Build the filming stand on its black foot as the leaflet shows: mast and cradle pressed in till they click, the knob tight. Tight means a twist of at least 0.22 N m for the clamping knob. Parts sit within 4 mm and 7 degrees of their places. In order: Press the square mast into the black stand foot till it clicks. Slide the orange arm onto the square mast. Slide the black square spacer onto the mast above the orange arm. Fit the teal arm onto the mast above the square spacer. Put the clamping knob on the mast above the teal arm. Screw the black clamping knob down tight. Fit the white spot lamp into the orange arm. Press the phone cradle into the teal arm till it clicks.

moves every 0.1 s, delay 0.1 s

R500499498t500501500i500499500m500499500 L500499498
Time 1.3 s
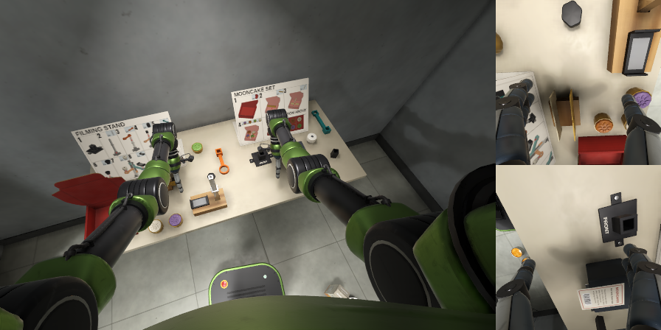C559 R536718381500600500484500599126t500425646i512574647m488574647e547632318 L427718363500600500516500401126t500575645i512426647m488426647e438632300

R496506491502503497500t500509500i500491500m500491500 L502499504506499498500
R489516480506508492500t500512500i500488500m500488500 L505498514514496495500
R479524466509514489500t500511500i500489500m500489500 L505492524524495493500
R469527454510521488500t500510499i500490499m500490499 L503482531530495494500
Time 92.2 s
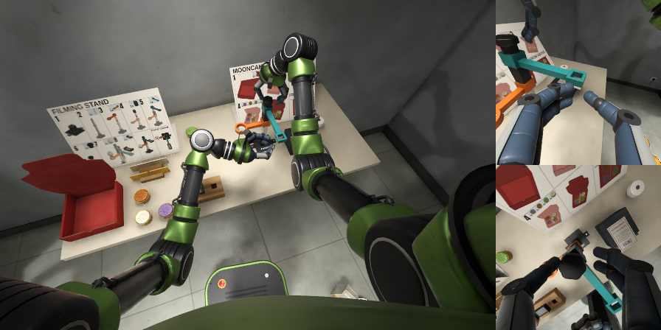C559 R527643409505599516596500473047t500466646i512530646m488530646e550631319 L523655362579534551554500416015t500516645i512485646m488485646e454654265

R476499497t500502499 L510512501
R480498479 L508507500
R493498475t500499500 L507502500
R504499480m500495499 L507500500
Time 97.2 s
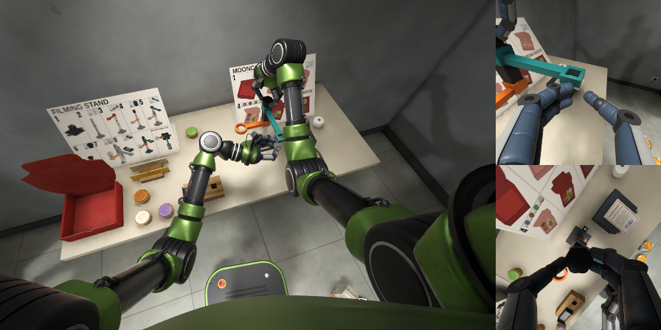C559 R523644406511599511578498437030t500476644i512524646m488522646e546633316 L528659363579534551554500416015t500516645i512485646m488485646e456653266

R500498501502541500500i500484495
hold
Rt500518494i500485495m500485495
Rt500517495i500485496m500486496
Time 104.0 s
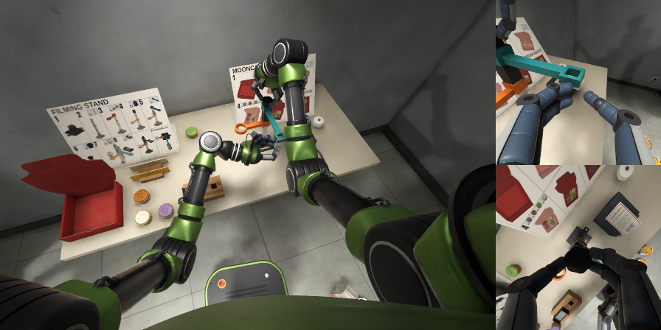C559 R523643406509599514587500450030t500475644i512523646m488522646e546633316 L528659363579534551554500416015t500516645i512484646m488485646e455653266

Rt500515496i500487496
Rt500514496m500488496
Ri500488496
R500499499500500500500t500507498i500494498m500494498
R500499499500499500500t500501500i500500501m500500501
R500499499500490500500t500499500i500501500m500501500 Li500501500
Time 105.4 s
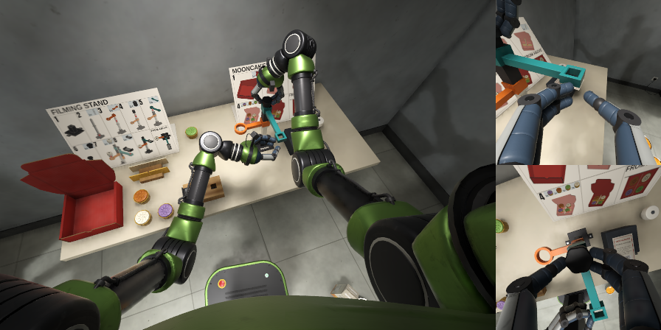C559 R523644405498598517599500512032t500475644i512524646m488522646e549629321 L528659363579534551554500416015t500516645i512484646m488485646e455653266

R498499499500534500500t500530487i500476491m500477491
R498499500500544500500t500528488m500479492
R498498499500535500500m500478492
Rt500525490i500478493m500479493
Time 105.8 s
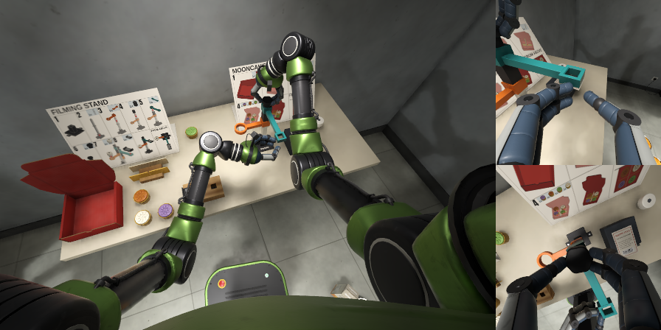C559 R523644405502599517600499495030t500476644i512523646m488521646e548631319 L528659363579534551554500416015t500516645i512484646m488485646e455653266

Li500500501
Rt500524491i500479493m500480493
Rt500523491i500480493
Rt500517494i500485495m500485495
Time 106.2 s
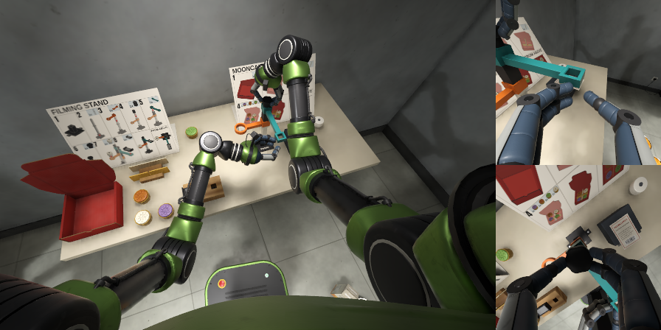C559 R523644405505599516596499474030t500476644i512523646m488522646e548632318 L528659363579534551554500416015t500516645i512484646m488485646e455653266

R500499499501500501500t500506499i500495499m500495499
R500499499500498501500t500499500i500501500m500501500
R500499499500489500500t500498500i500502500m500502500
R501499499500480500500t500497500i500503500m500503500
R501499498500472500500t500497500i500503500m500503500
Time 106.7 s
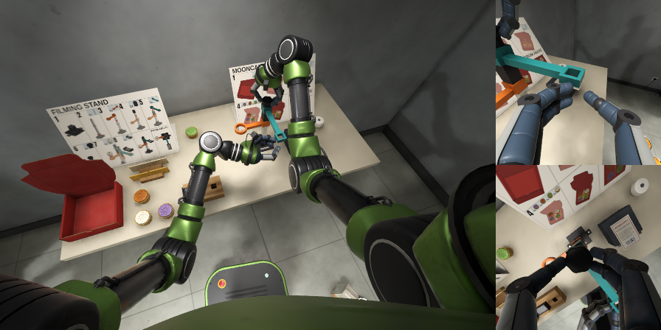C559 R523643406504599516597500477034t500474644i512526647m488524646e548632318 L528659363579534551554500416015t500516645i512484647m488485646e455653266

R501499498500471500500t500498501i500496500m500500501
R500499498500476500500t500505500i500494499m500494499
R500499498500484500500t500520494i500484495m500483495
R499499498500491501500t500504501i500501500m500497500
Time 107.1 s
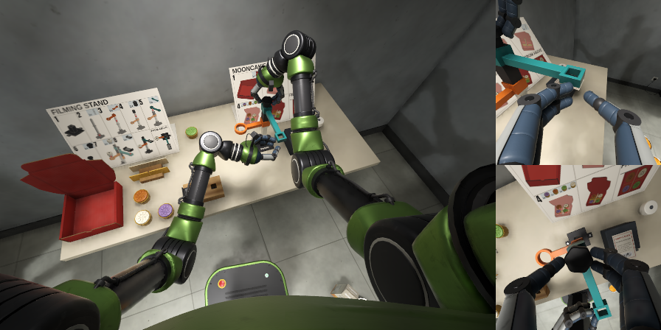C559 R523644405500599517600499504037t500471645i512526647m488525647e549629321 L528659363579534551554500416015t500516645i512484647m488485646e455653266

R499499499500499500500t500507498i500492498m500493498
R499499499500521500500t500520492i500481494m500483494 Li500501499
R499499500500542500500t500530486i500473490m500475490
R498499500500541500500t500527488i500476491m500476491
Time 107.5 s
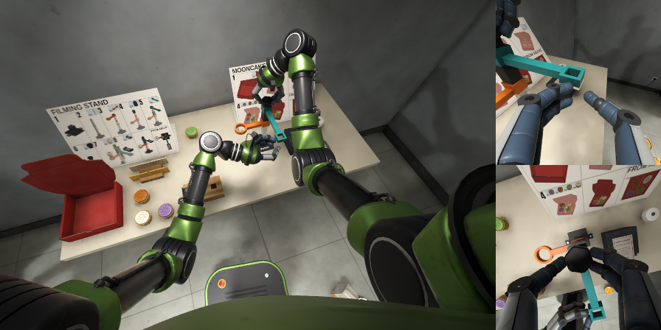C559 R523643405499599517600499509031t500476644i512524646m488522646e549629321 L528659363579534551554500416015t500516645i512484647m488485646e455653266

R499498499501527501500i500476491
Rt500526489
Rt500525490i500477492m500477492 Li500500501
R500499499500502500500m500478492
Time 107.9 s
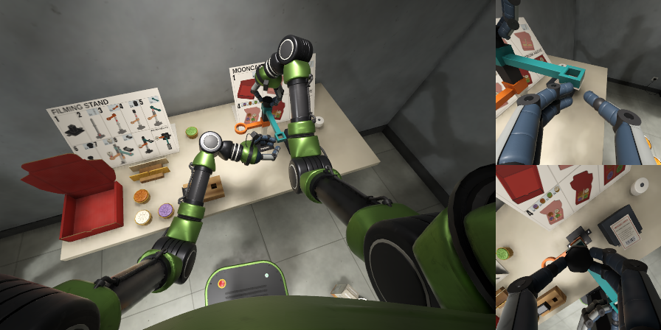C559 R523644405505599516597500474029t500476644i512524646m488521646e548632318 L528659363579534551554500416015t500516645i512484646m488485646e455653266

Rt500524490m500479492 Li500499501
hold
hold
Rt500512496i500488497m500489497 L492496497
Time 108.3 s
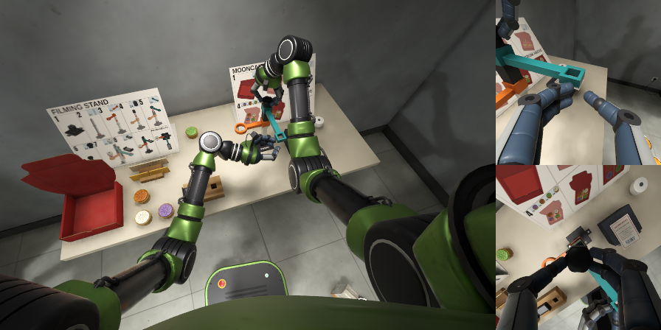C559 R523644405505599516597499474030t500476644i512524646m488521646e548632318 L528659363579534551554500416015t500516645i512485647m488485646e455653266

Rt500501500i500499500m500499500 L483492493
Rt500499500i500501500m500501500 L473490485501501503500i500499500
Rt500498500i500503500m500503500 L467493475502502506500
Rt500497500i500504500m500504500 L461505462503503510500
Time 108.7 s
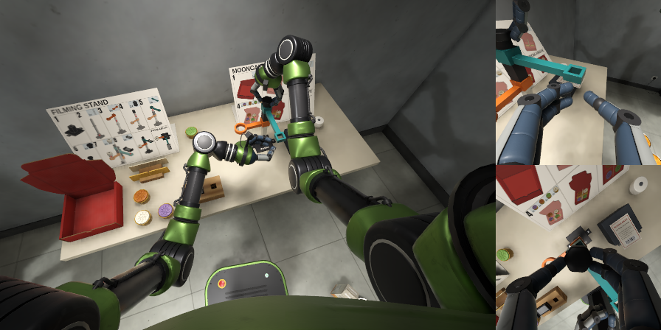C559 R523643405505599516596499473034t500474644i512525647m488523647e548632318 L523657361579535551554501416015t500516645i512484647m488485646e454654264

R500497499t500501500i500500499m500500499 L456518452504503513500
R499485497t500493500i500507500m500510500 L453528444504502514500
R500471496t500493501i500507500 L452532440504501515500i500501500
R504459499502501502500 L451534439503499516500
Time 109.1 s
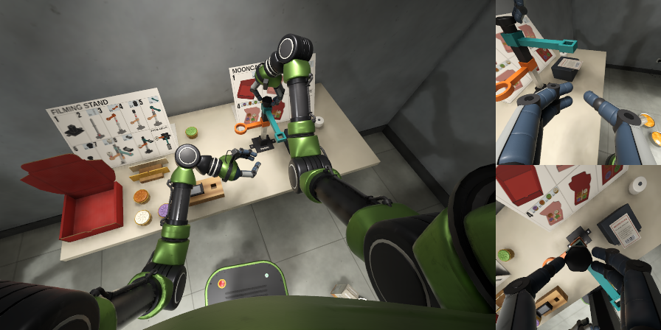C559 R523641405505599516596500473043t500470645i512530646m488529646e548632318 L508663346575543551551512415015t500516645i512483647m488485646e450657251

R512456505505503503500t500497501i500504500 L451535439503498517500
R530468516509505505500t500490500i500510500m500510500 L452535440502496518500
R546485526512507506500t500489500i500511500m500511500 L453535440502494518500
R556511528513508504500 L454536440502493520500
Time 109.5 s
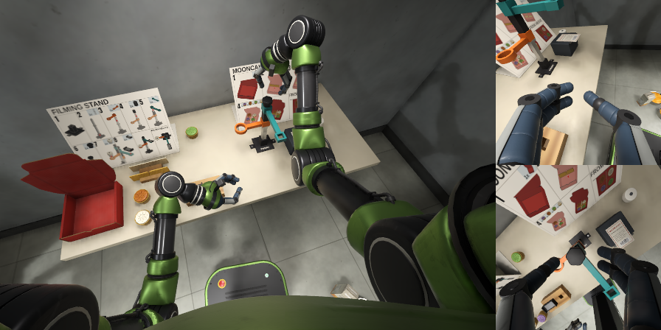C559 R528629408502598522595505470060t500461646i512538647m488538647e550628322 L492674327564554554550524417015t500517645i512484647m488485646e448658230

R559532526512508501500 L454536439501493521500
R557548520510507497500 L454536439500494523500
R555555517509507494500 L453535439498494524500
R553559515508506493500 L453536440497495526500
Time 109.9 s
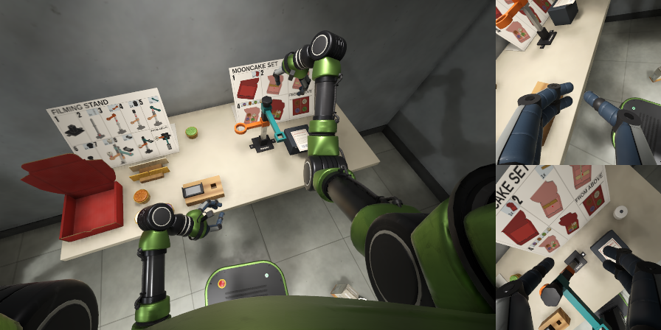C559 R546639417503594534592510463073t500455645i512544646m488544646e558632319 L476686308546566559549537421015t500517645i512484647m488485646e451654206

R553560514507506493500 L452537441495497527500
R553560514507506493500 L452538443493499528500
R553560514507506492500 L452539444490500528500
R552560514507506492500 L451540445487502528500
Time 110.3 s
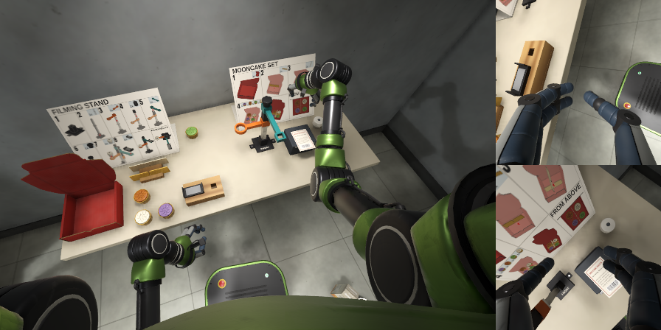C559 R564658423513591540590507457073t500455645i512544646m488544646e563638313 L461698289523579556539545420015t500517645i512484647m488485646e457645189

R552560514507505492500 L451539447485503528500
R552560513507505492500 L456533453485503525500
R551558513507505492500 L464525461487503521500
R544550511506504493500 L477516474491502514500
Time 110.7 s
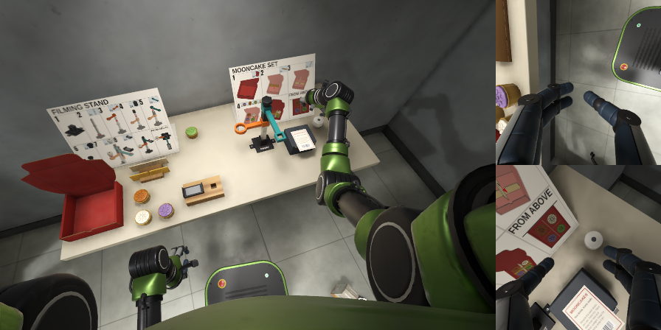C559 R582678428523586546588502452073t500455645i512544646m488544646e567639310 L445710273500590543524542412015t500517645i512484647m488485646e461640182

R535539509505504495500 L487508485
R521524505503502496500
hold
hold
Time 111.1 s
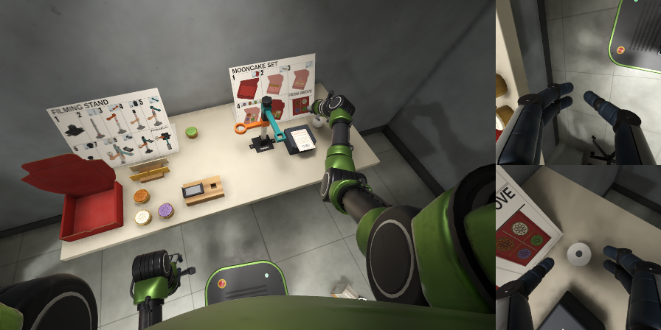C559 R592690431529583548586500449073t500455645i512544646m488544646e571638311 L441713268492592538519539410015t500517645i512484647m488485646e461639180

hold
hold
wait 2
L500501500
R499499499
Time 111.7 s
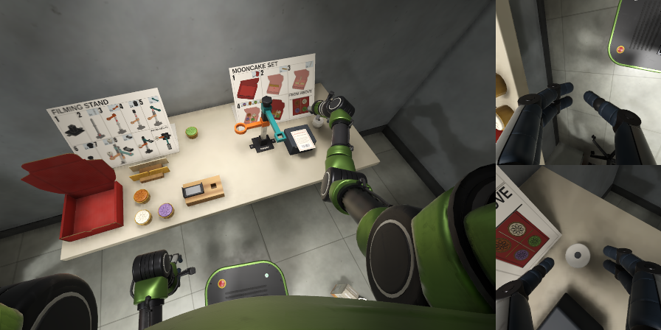C559 R593691431530582549586499449073t500455645i512544646m488544646e571638311 L441713268492592538519538410015t500517645i512484647m488485646e461639180

hold
hold
R500508501
R502517504
R503525506
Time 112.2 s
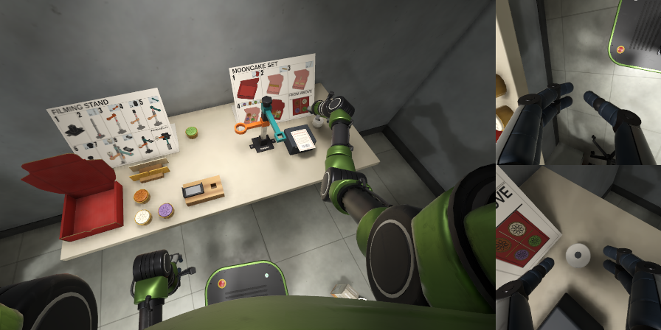C559 R593692431530582549586499449073t500455645i512544646m488544646e571638311 L441714268492592538519538410015t500517645i512484647m488485646e460639180

R503528506
R503528506
R502525505
R502516503
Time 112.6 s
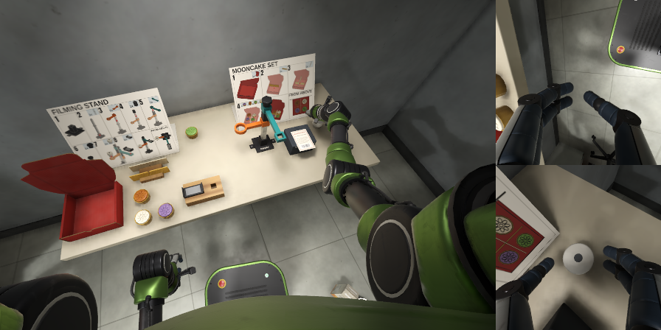C559 R594701434530582549586499449073t500455645i512544646m488544646e572633316 L441714268492592538519538410015t500517645i512484647m488485646e460639180

hold
hold
hold
R499499499
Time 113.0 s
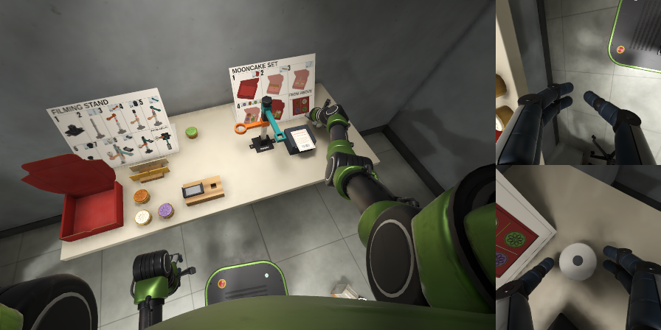C559 R594705435530582549586499449073t500455645i512544646m488544646e573630319 L441714268492592538519538410015t500517645i512484647m488485646e460639180

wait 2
Rt500508500i500491500m500491500
Rt500512500i500488500m500488500
Rt500512500i500488500m500488500
Rt500503500i500498500m500497500
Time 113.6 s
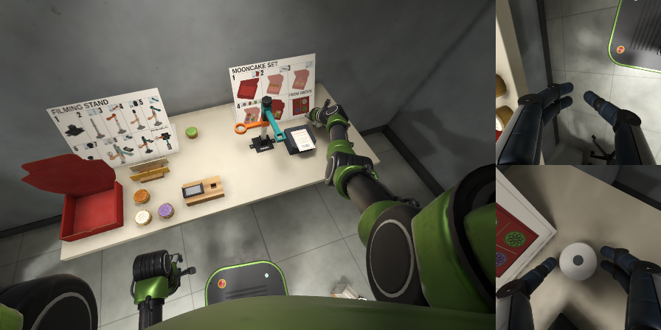C559 R594705435530582549586499449060t500461646i512538646m488538647e573630319 L441714268492592538519538410015t500517645i512484647m488485646e460639180

Rt500515497i500489498m500489498
Rt500502500i500498500m500498500
Rt500514497i500489498m500489498
Rt500525491i500480495m500479494
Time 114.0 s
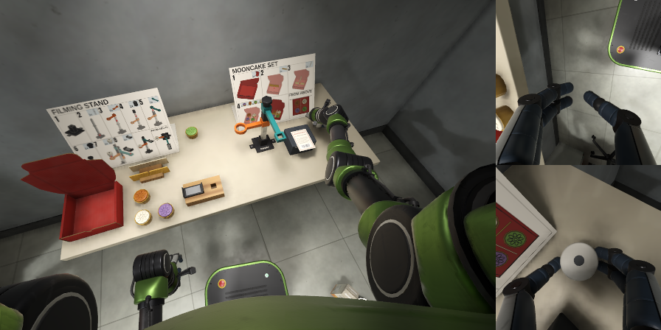C559 R594705435530582549586499449046t500469645i512531646m488532646e573630319 L441714268492592538519538410015t500517645i512484647m488485646e460639180

R499493499t500534485i500473492m500472491
R500485499m500472491
R497471499t500533486i500471491m500470490
R492458499500498501500
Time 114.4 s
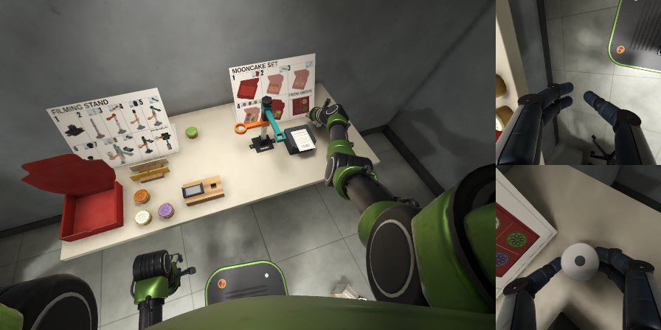C559 R594704435530582549586499449043t500471644i512531646m488532646e573631319 L441714268492592538519538410015t500517645i512484647m488485646e460639180

R481447499500495501500
R467440500499490501500
R456438500499487501500
R449437501499485502500
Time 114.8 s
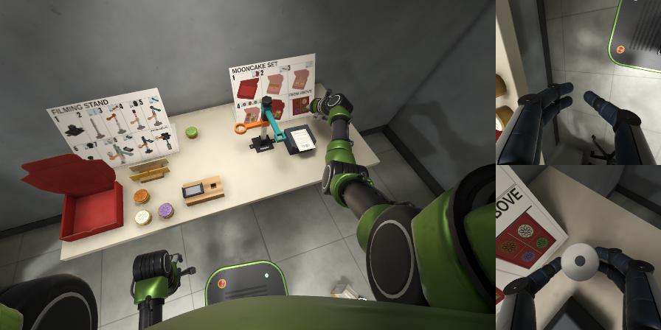C559 R589689435526582550588500453043t500472644i512531646m488532646e571635315 L441713268492592538519538410015t500517645i512484647m488485646e460639180

R447438501498485502500
R446437501498484502500
R446437501498484502500
R446437501498484502500
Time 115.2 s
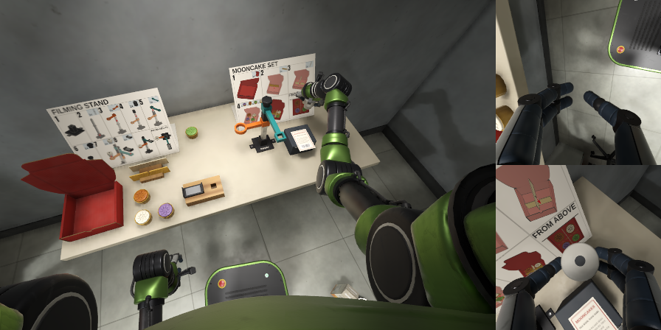C559 R573669436517584552595501468043t500472644i512531646m488532646e567634316 L441714268492592538519538410015t500517645i512484647m488485646e460639180

R445437500499485501500
R442440498501486501500
R440444493503488500500
R436449487506491498500
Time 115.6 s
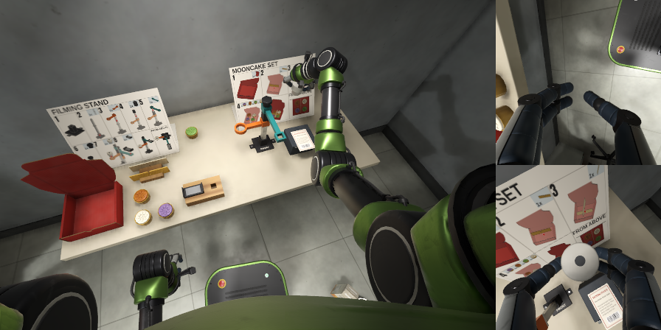C559 R555649436506584553599502485043t500472644i512531646m488532646e562629322 L441714268492592538519538410015t500517645i512484647m488485646e460639180

R433456481510495497500
R430464475514499495500
R428470470517502495500
R428476465519505494500
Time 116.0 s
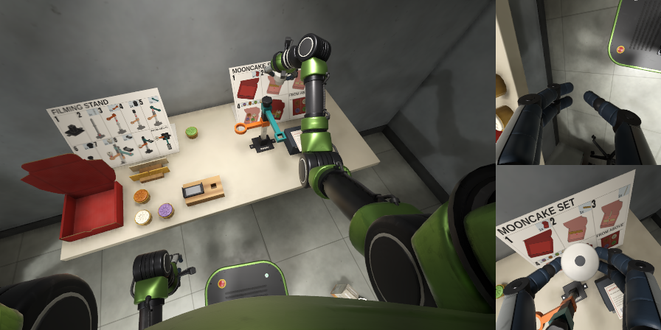C559 R534634432505579562600500492043t500472644i512531646m488532646e553631320 L441714268492592538519538410015t500517645i512484647m488485646e461639180

R429484461518506494500
R432495456514506494500
R439510452508506496500
R449525448500505499500
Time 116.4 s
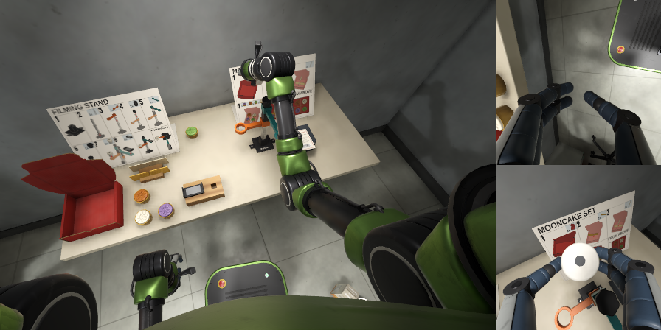C559 R511628420514565575599495486043t500472644i512531646m488532646e541640308 L441714268492592538519538410015t500517645i512484647m488485646e461639180

R462540448492505503500
R474550448486504506500
R483556452482503507500
R488557455482502507500
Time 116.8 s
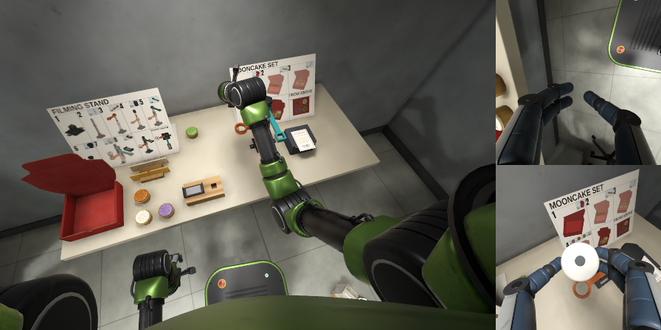C559 R497637406518567572598495481043t500472644i512531646m488532646e537646296 L441714268492592538519538410015t500517645i512484647m488485646e461639180

R491552464484502506500
R495544476t500532487i500470490m500469490
R498531487494501503500
R500517494
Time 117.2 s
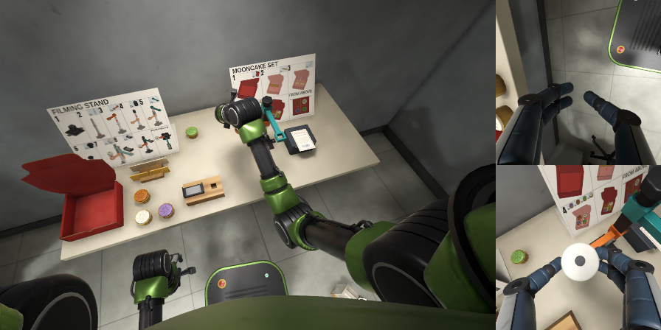C559 R493655392514580558598498479043t500472644i512531646m488532646e539650288 L441714268492592538519538410015t500517645i512484647m488485646e461639180

hold
hold
R500500499
hold
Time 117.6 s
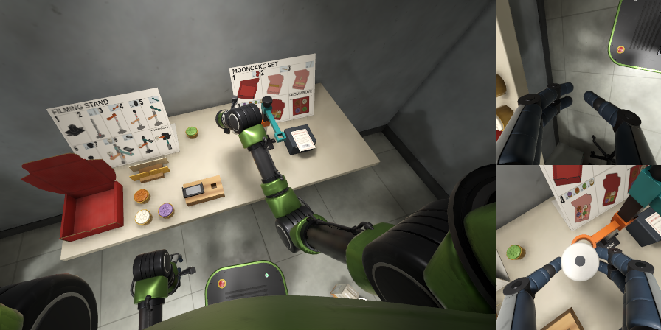C559 R492661390513582555598499478043t500472644i512531646m488531646e540651286 L441714268492592538519538410015t500517645i512484647m488485646e461639180

R501499500
R504499507
R508500514500500499500
R511501520
R512503520
